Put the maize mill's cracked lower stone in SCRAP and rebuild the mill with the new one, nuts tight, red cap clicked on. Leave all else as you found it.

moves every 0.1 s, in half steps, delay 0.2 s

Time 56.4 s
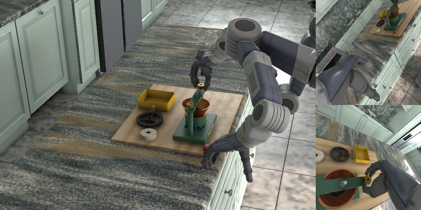C528 R533704672500600500455500589029t515525624i524568625m506569625r490540566l479539559e602705644 L541693524500600500573500432096t515512623i521395624m504394625r487393622l472396602e554621574

R502498501499552497500t500503500i500497500m500501500e459482468
R503500497501536498500t500499500i500501500m500499500e471486460
Rt501513497i499495499m500494498r500500498l500500499
Rt503525491i498487496m499486495r500500497l500500497
Rt504533485i497482493m499481492l501500497
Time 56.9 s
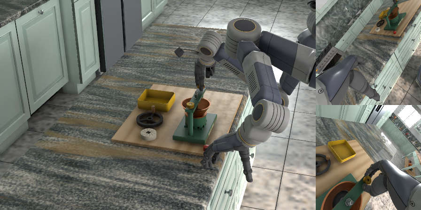C528 R532704672500600500498500600024t515528624i524566625m507568625r490540566l479539560e594701638 L541693524500600500573500432096t515512623i521395624m504394625r487393622l472396602e554621574

R503500499500496500500t503530487i497483494r500500497
R504500500498462499500t502525490i498485495m500484494r500500497l501501497
R504500500498418499500t502521492i499488496m500487495
R504500500500398500500t501519494i499489497m500488496r500500497l500500498
R504500500499392502500t500517494i498491497m500489496r500501497l500500498
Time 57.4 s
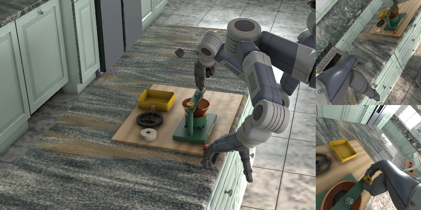C528 R532704672500600499478501597018t516532623i524564625m506566625r490540562l479539555e599704639 L541693524500600500573500432096t515512623i521395624m504394625r487393622l472396602e554621574

R504500502499390502500t499516495l500500498
R504500502500392500500t499515496i498492498m500490497r500501497l500501498
R504500502500392500500t499514495m499491497
R503500503499390502500t499514495i499493498r500501498l500501499
R501500503499390502500l500501499
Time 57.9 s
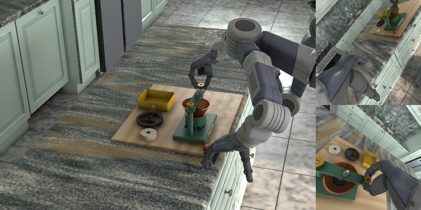C528 R533704672501600500405501532019t516531624i524564625m507566625r490541557l479540552e607706645 L541693524500600500573500432096t515512623i521395624m504394625r487393622l472396602e554621574

R501500503499392502500t499512497i499494499m500493498
R501500503497406501500t500505499i499498500m500497499
R501500503498422499500t501500500i500501500m500501500r500499501l500499501
R499498502500430500500t500499500i500502500m500502500e477472556
R501500503500480500500t500498500i500503500m500504500e509492541
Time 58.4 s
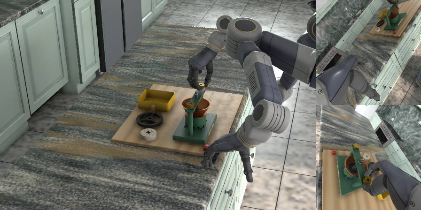C528 R533704673500600500420500440020t516529624i524564625m506566625r490542556l478541551e597700657 L542693524500600500573500432096t515512623i521395624m504394625r487393622l472396602e554621574

R504500502500552500500t499498500i500504500 L503498499
R503498497500596500500m500502500
R504498495500608500500
R504498495500608500500t499498500i500501500r500500502l501500502
R502498496500606500500
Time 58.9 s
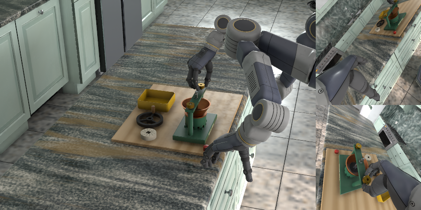C528 R533704673501600500406501465028t516526624i524568625m506570625r490541557l478540552e605704654 L542693524500600499573499432096t515512623i521395624m504394625r487393622l472396602e554621574

R500498496502606501500t499498500i500501500m501500500r500500504l501499505
R500500496502608501500
R501500498500608500500l500500502
R501500498500608500500i500499500m500499500r500500505l500500503
R499498497501594498500t500504500i500495500m500495500
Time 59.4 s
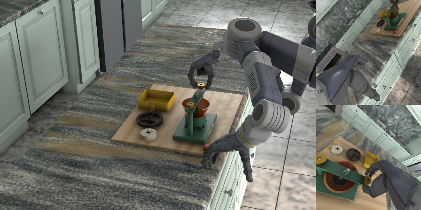C528 R533704672500600499422501562030t515524624i524569625m506570625r490541562l479539557e607706645 L541693524500600500573500432096t515512623i521395624m504394625r487393622l472396602e554621574

R499498497501572498500
R500498500500558500500t500504500i500495500m500498500
R502498501500554500500t500504500m500500499e460482475
R503500499501510498500t500501500i499499500m500497499e487496469
R503500497501442498500t500507498i499497499m500495498r500500498l500500499
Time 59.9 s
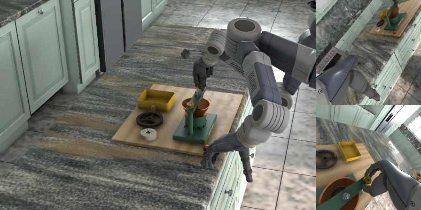C528 R532704672499600500486500599023t515528624i524564626m506567626r490541566l479539559e596702641 L541693524500600500573500432096t515512623i521395624m504394625r487393622l472396602e554621574

R505500498500404500500t501511497i499494498m500492498r500500497l501500497
R506498500499392502500t501511497i499493498
R506498502500390500500t500512497i499493498m499492498r499500497l501501497
R504498500500390500500m499492497r499500497
R504498502499390502500l500500498
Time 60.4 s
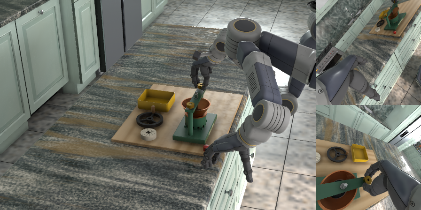C528 R533704672501600499429501570019t516530624i524563625m507566625r491540563l479539557e606707642 L542693524500600500573500432096t515512623i521395624m504394625r487393622l472396602e554621574

R503498503499390502500r500500497l500500498
R503498503499392502500i499494498l500500498
R503498503499392502500t499511496i499495498m500493498
R501498503499400502500t500506498i500498499m500497499
R501498503499418502500t500499500i500500501m500501500r500500501l500500501
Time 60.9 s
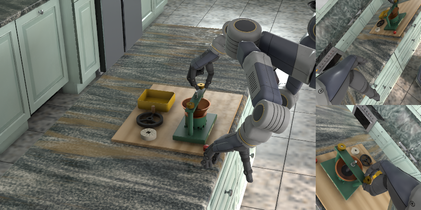C528 R533704672501600500403501475019t516530624i524563625m506565625r490540559l479540553e601703651 L541693523500600500573500432096t515512623i521395624m504394625r487393622l472396602e554621574

R499496502499428502500t500499500i500502500m500502500e474470552
R501496503500464500500t499497500i500503500m500503500e502484548
R504498502500536500500t499497500i500504500m500504500
R503500497500590500500m500502500
R504498495500606500500
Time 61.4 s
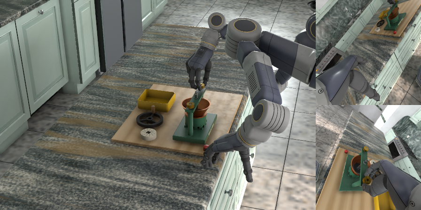C528 R533704673501600501430501429025t516527624i524566625m506568625r490540560l478540554e599700660 L541693524500600500573500432096t515512623i521395624m504394625r487393622l472396602e554621574

R504498495500608500500t500499500i500502500r500500502l500500501
R502498496500608500500r500500503l501499503
R499498497500606500500t499504500i500495500m500495500r500500506l501499505
R499500497502606501500
R501498498502566501500m500495500
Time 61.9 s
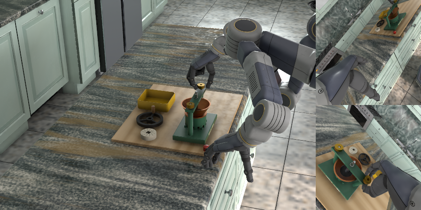C528 R533704673501600499402501522029t516525624i524569625m506569625r490540562l479539556e608707648 L542693523500600500573500432096t515512623i521395624m504394625r487393622l472396602e554621574

R503498499500480500500t500499500i500499500m501500500
R504500500500416500500t501505499i499496499m500497499r500500499
R506500502500394500500t501511497i499494498m500494497r500500497l500500498
R503500503500392500500t501515496i498492497m500492497
R501498503500392500500r500500497l501500497
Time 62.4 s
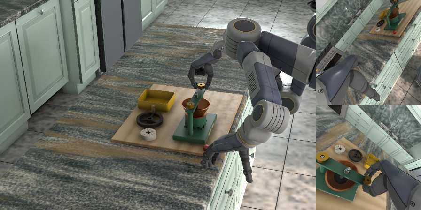C528 R533704672501600500402501519022t515528624i524564626m506566625r490540566l479539559e608706649 L541693523500600500573500432096t515512623i521395624m504394625r487393622l472396602e554621574

R501498503498390499500t500507498i499496499m500496499r500500499l501500499
R501498503497390501500t500501500i500500501m499500500r500500501l500500501
R501496503499432502500t500499500i500502500m500502500r500500502e481472553
R502498501500514500500t499497500i500503500m500504500
R504498500500560500500t499497500i500503500m500504500l500500501
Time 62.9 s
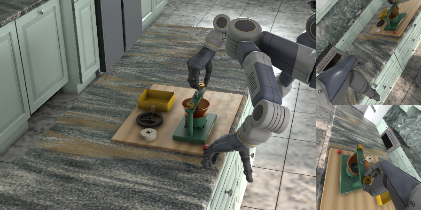C528 R533704673500600500430500428022t516528624i524565626m506566625r490540564l479539557e599699663 L541693523500600500573500432096t515512623i521395624m504394625r487393622l472396602e554621574

R504498495499548502500i500502500
R502498496500524500500
Ri500502500
Rt500499500r500500501l500500501
Rt500503500i500495500m500497500
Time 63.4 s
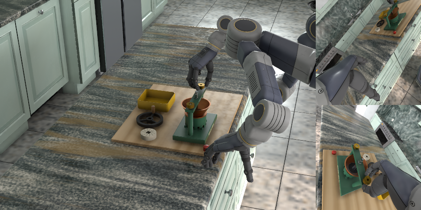C528 R533703673500600500412500453029t515525624i524568626m506570625r490540565l479539559e603702659 L542693523500600500573500432096t515512623i521395624m504394625r487393622l472396602e554621574

Rt500504500m500495500r500500501
Ri500494499
Rt500501500i500498499m500496500
Rt500503499i499496499m500499499
Rt500508498i499495499m500498499r500500497l501500497
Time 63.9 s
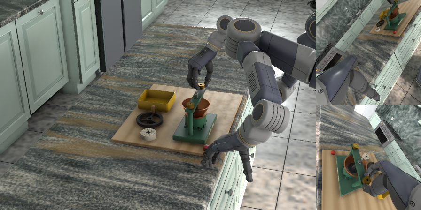C528 R533704673501600500412501453023t515528624i524565626m506566625r490540566l478539559e603702659 L542693524500600500573500432096t515512623i521395624m504394625r487393622l472396602e554621574

Rt501510498i499494499m500498499
Rm500497499r500500497
R503496499t501510497i499493498m500496498r500500497l501501497
R501494498i499492498m500495498r500500497
R501492498t501510498r500500497
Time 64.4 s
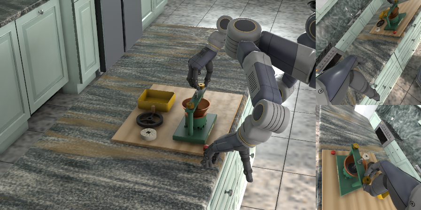C528 R533704673501600500412501453021t515529624i524564626m506565625r490540563l479539557e603702659 L541693524500600500573500432096t515512623i521395624m504394625r487393622l472396602e554621574

R503492499t501510498r500500497l500500498
R503490499
Ri498494498m500496499r500501498l500500498
hold
Rt502512497i498493498r499501499l500501499
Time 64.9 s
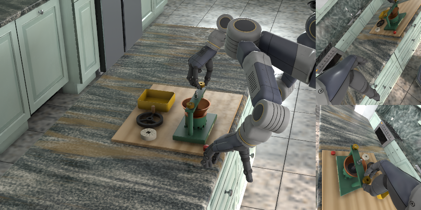C528 R533702673501600500412501453020t515529624i524563626m506564624r491540558l479540553e602702660 L541693524500600500573500432096t515512623i521395624m504394625r487393622l472396602e554621574

Rt502514496i499492498m500495498r499501499
R503498499t502516496i499491498m500494498l500501499
R503494499r500501499l500501499
R503488499r500501499
R508484506500504500500t502514496
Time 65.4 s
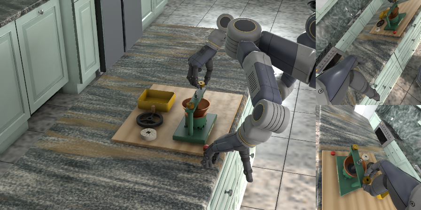C528 R533702673501600500412501453020t515530624i524564626m506564625r490541557l478541551e602701660 L541693524500600500573500432096t515512623i521395624m504394625r487393622l472396602e554621574

R516484513500510500500
R528496527500518500500t501512496i498492497m500495498r500501499
R538514539500524500500t501511497
R547532549500530500500
R552546554500532500500t501510497i499493498m500497499
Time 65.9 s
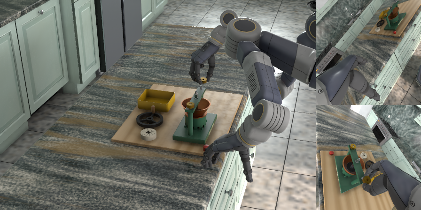C528 R537700678501600500407501462020t515529624i524564626m506564625r490543556l478542551e605703660 L541693524500600500573500432096t515512623i521395624m504394625r487393622l472396602e554621574

R553556554500534500500
R553558554500534500500m500496499
R552558554500534500500
R552558554502534501500t502511497
R552558554503534499500
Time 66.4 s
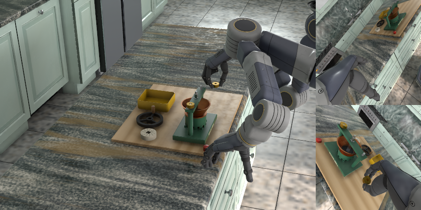C528 R551714693500600499400500493020t515529624i524563626m506564625r490543556l478542551e618708651 L542693524500600500573500432096t515512623i521395624m504394625r487393622l472396602e554621574

R552558554501532498500
R549556550500530500500t501512497
R541552543502526501500
R529544529502518501500t501513496i498492498m500495498
R519532517500512500500t501511497i499493498m500496498
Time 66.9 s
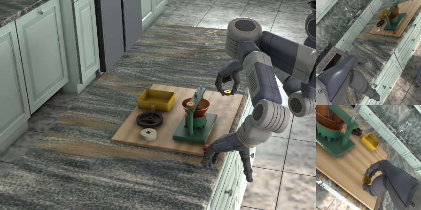C528 R565731708500600499403501524020t515529624i524563626m506564625r490543556l478542551e625710643 L541693524500600500573500432096t515512623i521395624m504394625r487393622l472396602e554621574

R510518506t501504499i500497499m500498499
R502508501t500499500i500501500m500501500
R501502498t500498500i500502500m500502500
Rt500497500i500504500m500504500
Rt500496500i500505500m500504500
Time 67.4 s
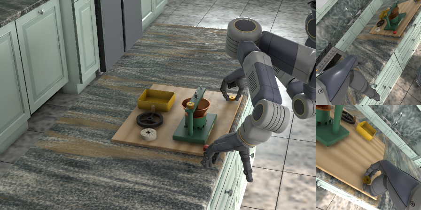C528 R568738711500600499405501531022t515527624i524564625m506565625r490543556l478542551e626710642 L541693524500600500573500432096t515512623i521395624m504394625r487393622l472396602e554621574

Rt500493500i500510500m500506500r500499502l500499501
Rt500495500i499510500r500498506l501498506
Ri499509500m500503500r500499504l500499504
R501496498i499506500r500499507l500499503
R501488498l501498503
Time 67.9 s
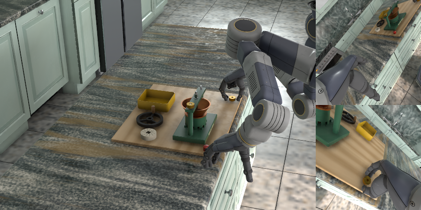C528 R568738711500600499405501531037t515521624i524574625m506572625r490541559l479540554e626710641 L541693524500600500573500432096t515512623i521395624m504394625r487393622l472396602e554621574

R497476492i500498500r500499505
R491460479i501496500r500500502
R480446464l500500501
R470440447500502500500
R462438435500504500500i500499500l500501501
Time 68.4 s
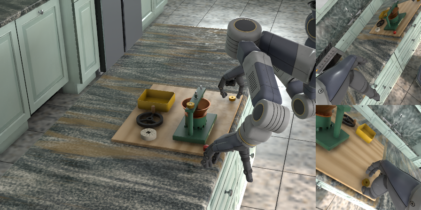C528 R566731708500600499405501531039t515520624i524575625m506573625r490540566l479538558e626710642 L541693524500600499573500432096t515512623i521395624m504394625r487393622l472396602e554621574

R458438429500506500500
R457438426500506500500l500501501
R457438426500508500500
R457438426500510500500
R455440425500512500500
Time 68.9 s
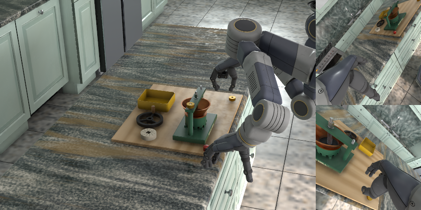C528 R554714690501600500407500536038t515520624i524573625m506573625r490540566l479539559e623710643 L541693524500600500573500432096t515512623i521395624m504394625r487393622l472396602e554621574

R454444423498514499500
R453452420497516501500
R452460417499518502500
R451470415500520500500e439482507
R447480413500524500500e437478500
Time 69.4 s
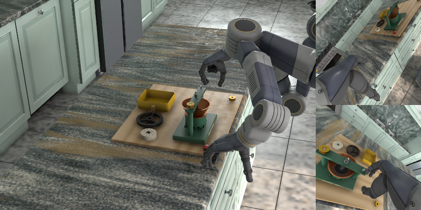C528 R541699668500600500412500548038t515520624i524573625m506573625r490540566l479539559e610707647 L541693524500600499573500432096t515512623i521395624m504394625r487393622l472396602e554621574

R447490413500528500500
R449500414500528500500
R455510421499528502500
R464514435499524502500
R476510458497516501500
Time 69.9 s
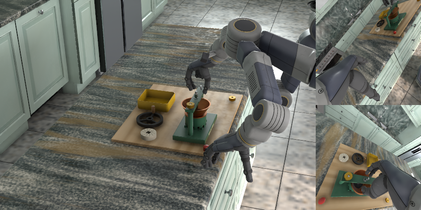C528 R526696645501600500427500568038t515520624i524573625m506573625r490540566l479539559e594701643 L541693523500600500573500432096t515512623i521395624m504394625r487393622l472396602e554621574

R488506478497508501500
R497504492500504500500
R501500498
hold
hold
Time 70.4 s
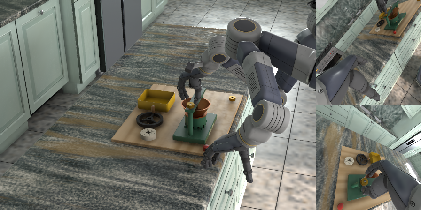C528 R521698636500600500435500576038t515520624i524573625m506573625r490540566l479539559e591699640 L541693523500600500573500432096t515512623i521395624m504394625r487393622l472396602e554621574

hold
R502500501
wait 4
R502500501500506500500
R502500501500516500500
R503500499499524502500e494496472
R504502500499530502500e499498444
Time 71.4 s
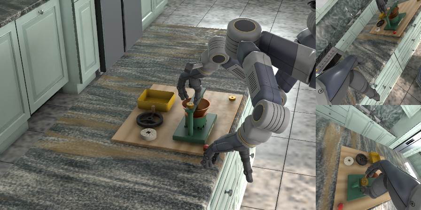C528 R521699636500600500438500578038t515520624i524573625m506573625r490540566l479539559e590699640 L541693523500600500573500432096t515512623i521395624m504394625r487393622l472396602e554621574

R504504500500534500500e501496434
R504506500500534500500e500492437
R504512500500528500500
R504516502500520500500t500503500i500496500m500496500e502498479
R503516503500510500500t500511500i500489500m500490500e505500483
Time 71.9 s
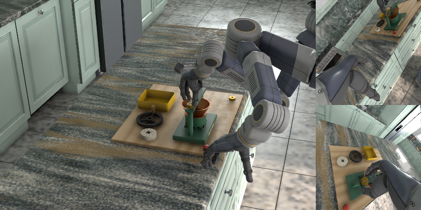C528 R521700636500600499463501593038t515520624i524573625m506573625r490540566l479539559e590698625 L541693523500600500573500432096t515512623i521395624m504394625r487393622l472396602e554621574

R502514501t501509498i499496499m500497499r500500499l500500499e506502490
R503508499t500501500i500498500m500498500r500500501l501500500
Rt500502500m500501500r500500501
Rt500500501i500502500m500501500l500500501
Rt500503500i500502500m500501500
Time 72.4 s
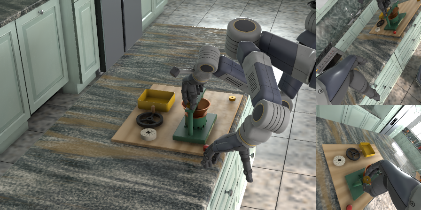C528 R521704636500600499470501595026t515527624i524567625m506568625r490540566l479539559e592698623 L541693523500600500573500432096t515512623i521395624m504394625r487393622l472396602e554621574

Rt500503499i500497499m500497499r500500499
R502498501500502500500t501517495i499489498m500490497r500500497l500500498
Rt503529488i498483495m500484494
Rt504532486i498483495m499483493r500500497l501500497
Rt504532485m499483493r500500497l501501497
Ri497484494r500500497
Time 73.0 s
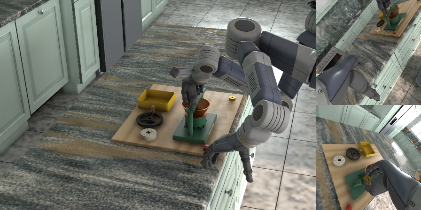C528 R521704636500600499470501596018t516533623i524564625m506566624r490540564l479539558e592698623 L541693523500600500573500432096t515512623i521395624m504394625r487393622l472396602e554621574

Rm500482493r500500497l500500498
Rr500500497l500500498
Rt503530486m500483493l500500498
R504498502t503528487i498485495m499484493r500501497l500501498
R506498502t502526489i498486496m499485494l500501498
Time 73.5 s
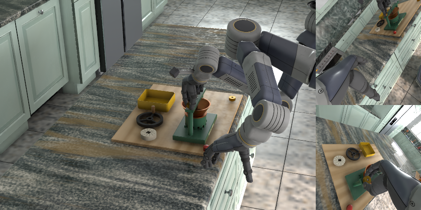C528 R521704636500600499470501595018t516533623i523564625m506566625r490540559l479540554e592698623 L541693523500600500573500432096t515512623i521395624m504394625r487393622l472396602e554621574

Rt502525490i498487496m499486494l500501498
Rt502523491i498488496m500487495r499501499
R506498502500500500500t502522491l500501499
Rt501521492i499489496m500488495r499501499
R506498502500490500500i499489497r500501499
R506498502500450500500t501522492
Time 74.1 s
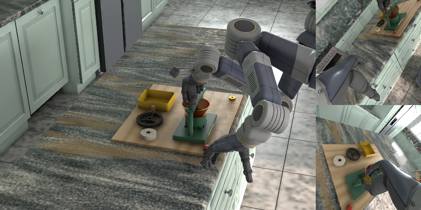C528 R521704636500600499470500595018t516532623i524564625m506566625r490542556l478542551e592698623 L541693523500600500573500432096t515512623i521395624m504394625r487393622l472396602e554621574

R506498502500410500500t501523491i498488496m500487495
R506498502500394500500
R505498504500392500500
R505498504499390502500
R505498504499390502500t501525490r500501500
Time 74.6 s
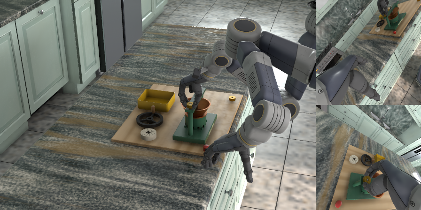C528 R522704637501600499412501547018t516532623i524564625m506566625r490542556l478542551e602705631 L542693523500600500573500432096t515512623i521395624m504394625r487393622l472396602e554621574

R503498503499392502500i498488496
R503498503499392502500i498487496
R500498504499390502500
R500498504500390500500t500518494i498491498m500490497
R499498502500390500500t500505498i499498499m500497499
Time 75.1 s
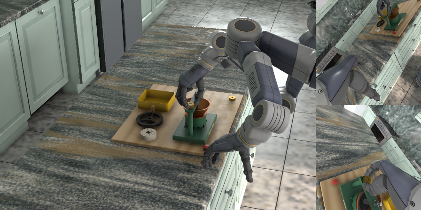C528 R522704637501600500415501448018t516532623i524564625m506566625r490543556l478542551e597703639 L542693523500600500573500432096t515512623i521395624m504394625r487393622l472396602e554621574

R499498502497412501500t500499500i500501500m500501500
R502498501497492501500t500498500i500502500m500503500
R503498499500570500500t499497500i500503500m500504500
R505498498500602500500
R505498498500608500500i500502500m500501500
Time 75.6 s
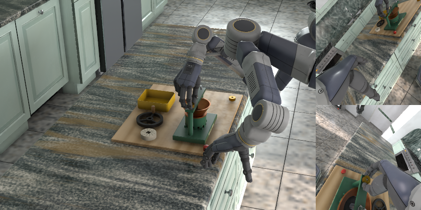C528 R521704638501600500435501424024t517529624i524567625m507569625r490543556l478542551e592700643 L541693524500600500573499432096t515512623i521395624m504394625r487393622l472396602e554621574

R503500497500608500500m500499500
R502500496500608500500t500498500r500499501l500500501
R501500498500608500500t499497500r500498503l501498503e514504465
R501500498500608500500r500498503
R502500496501608498500t499498501r500497504l500499502
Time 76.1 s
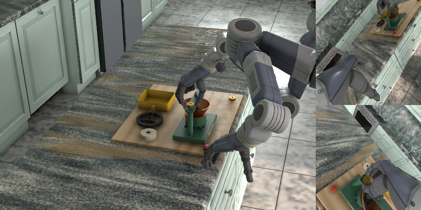C528 R522704637500600499402500518028t516526624i524569625m506569625r490542557l478541552e603705634 L541693523500600500573500432096t515512623i521395624m504394625r487393622l472396602e554621574

R502500496501608498500t499503501i499495500m500495500r500499507l500499506
R499498497501608498500
R499498497503588499500t500505500i500498500m500495500e454468455
R503498499502508501500t500504499i500498499m500499499
R504500500500428500500t501515495i499493498m499494497r500500498l501500499
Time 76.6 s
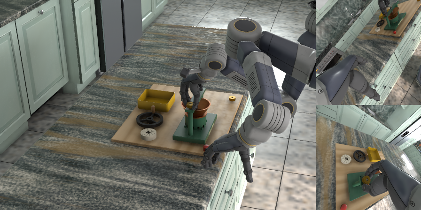C528 R521704637500600500459500591023t515528625i524566625m506566626r490540565l478539559e594700623 L541693523500600500573500432096t515512623i521395624m504394625r487393622l472396602e554621574

R506500502498396499500t502526490i498487496m499487494r500500497l501500497
R506498502500392500500t503531487i498484495m499484493
R505498504500392500500t503532486i497482494m500483493r500500497l501500497
R503498503500392500500r500500497
R503498503500392500500t502531486l500500498
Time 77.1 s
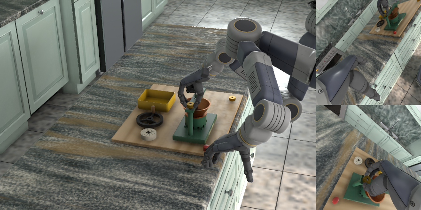C528 R522704637501600500404501527019t516532623i524566625m506565625r490540562l479539556e603705631 L542693523500600500573500432096t515512623i521395624m504394625r487393622l472396602e554621574

R504498502498390499500t502530486r500500497l500500498
R502498501498390499500t501528487i498483494m499486493l500500498
R502498501497392501500t501520493i499488497m500490496
R502498501499392502500t500506498i500497499m500497499r500500501l500500501
R502498501500412500500t500499500i500501500m501501500
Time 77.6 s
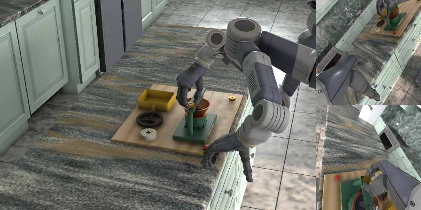C528 R522704637501600500428501431019t516531623i523566625m506564624r490540559l479539553e593701640 L541693524500600500573500432096t515512623i521395624m504394625r487393622l472396602e554621574

R502498501500492500500t500498500i500502500m500502500
R504498500500572500500t500498500i499503500m500503500
R505498498500604500500t500498500i499503500m500503500
R505498498500608500500
R503500497502608501500i500501500m500501500
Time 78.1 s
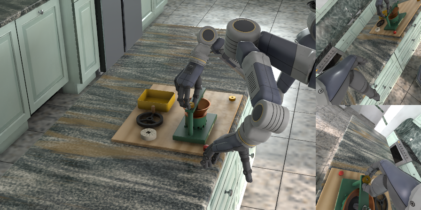C528 R522704638501600500421501439026t516528624i523569625m506569625r491540560l479539554e595702639 L542693523500600500573500432096t515512623i521395624m504394625r487393622l472396602e554621574

R502500496502608501500
R499498497500608500500t500499500i500499500r500500501
R499498497500608500500t500498500i501499500m500499500r500500502l500500502
R502500496502608501500e479488461
R502500496502608501500t499502501i501496500m500496500r499500505l500500505
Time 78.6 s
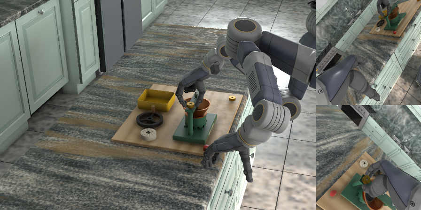C528 R522704637501600499407501537028t516526624i523570625m506570625r491540561l479539555e603705632 L541693523500600500573500432096t515512623i521395624m504394625r487393622l472396602e554621574

R499498497500610500500m500496500
R501498498501588498500i500496500m500496500e454466453
R503498499501506498500i500499500m500499500
R504500500500428500500t501511497i499495499m500495498r500501499l501500499
R506500502500396500500t502525491i498488496m500489495r500500497l501500497
